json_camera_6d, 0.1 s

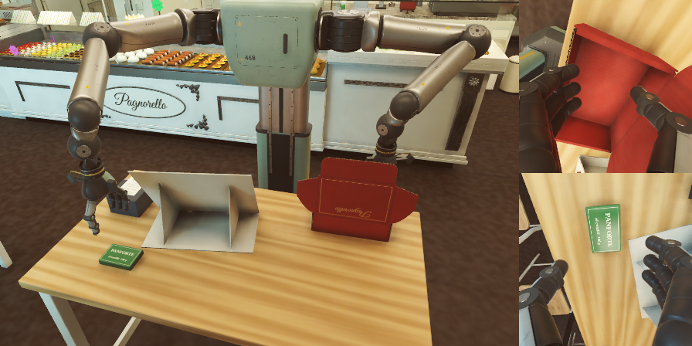R -432 124 1057, 2 83 56, 28 -54 79, 92, tips 0 -55 145, 23 54 147, 0 54 147, -23 54 147. L 381 61 1193, 2 84 55, 6 54 -84, 59, tips 0 40 145, 23 -38 146, 0 -38 147, -23 -37 147. Base. Camera 1642, -3 -83 -55
{"right": {"position": [-0.432, 0.124, 1.057], "rotation": [-0.959, -0.139, 0.249, 0.284, -0.538, 0.794], "gripper": 0.092, "thumb": [0.000, -0.055, 0.145], "index": [0.023, 0.054, 0.147], "middle": [0.000, 0.054, 0.147], "ring": [-0.023, 0.054, 0.147]}, "left": {"position": [0.381, 0.061, 1.193], "rotation": [0.998, -0.049, 0.035, 0.056, 0.545, -0.837], "gripper": 0.059, "thumb": [0.000, 0.040, 0.145], "index": [0.023, -0.038, 0.146], "middle": [0.000, -0.038, 0.147], "ring": [-0.023, -0.037, 0.147]}, "base": [0.000, 0.000, 0.000]}

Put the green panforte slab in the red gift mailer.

{"right": {"position": [-0.431, 0.167, 1.085], "rotation": [-0.958, -0.139, 0.249, 0.285, -0.532, 0.797], "gripper": 0.092, "thumb": [0.000, -0.056, 0.145], "index": [0.023, 0.054, 0.147], "middle": [0.000, 0.054, 0.147], "ring": [-0.023, 0.054, 0.147]}, "left": {"position": [0.380, 0.061, 1.193], "rotation": [0.998, -0.048, 0.036, 0.056, 0.546, -0.836], "gripper": 0.060, "thumb": [0.000, 0.040, 0.145], "index": [0.023, -0.037, 0.147], "middle": [0.000, -0.038, 0.147], "ring": [-0.023, -0.038, 0.147]}, "base": [0.000, 0.000, 0.000]}
